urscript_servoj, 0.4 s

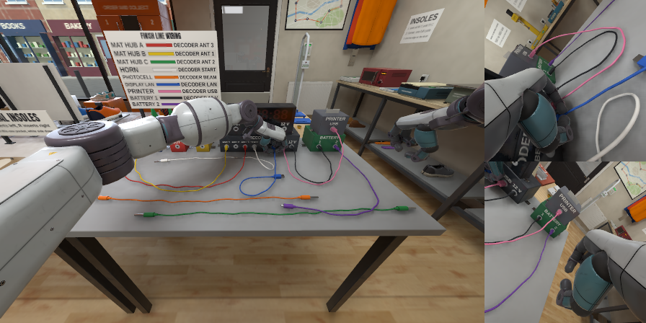R joints 148 83 -98 118 63 -73 32, 698 -500 145, 10 -26 -96, 99 0 10, 5, tips 24 40 133, 26 77 136, 9 54 93. L joints 125 16 -90 67 111 -44 -52, 927 -151 23, 30 -14 -94, -2 99 -16, 0, tips 24 -44 134, 27 -67 136, 9 -54 93. Torso joints 279. Base. Head 0 33. Camera 267 0 398, 84 0 -55, 0 -100 0
servoj([2.5869, 1.4531, -1.7176, 2.0515, 1.0997, -1.2678, 0.5665]) # right
rq_move(244) # right
set_thumb([0.024, 0.040, 0.133]) # right
set_index([0.026, 0.077, 0.136]) # right
set_middle([0.009, 0.054, 0.093]) # right
servoj([2.1798, 0.2875, -1.5657, 1.1629, 1.9292, -0.7763, -0.9149]) # left
rq_move(255) # left
set_thumb([0.024, -0.044, 0.134]) # left
set_index([0.027, -0.067, 0.136]) # left
set_middle([0.009, -0.054, 0.093]) # left
set_torso([0.279])
set_base([0.000, 0.000, 0.0000])
set_head([0.0000, 0.5774])

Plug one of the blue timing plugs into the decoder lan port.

servoj([2.5852, 1.4506, -1.7189, 2.0480, 1.0996, -1.2659, 0.5663]) # right
set_middle([0.009, 0.054, 0.092]) # right
servoj([2.1737, 0.2699, -1.5547, 1.1195, 1.9345, -0.7883, -0.9345]) # left
set_thumb([0.027, -0.064, 0.124]) # left
set_index([0.031, -0.051, 0.126]) # left
set_middle([0.009, -0.055, 0.086]) # left
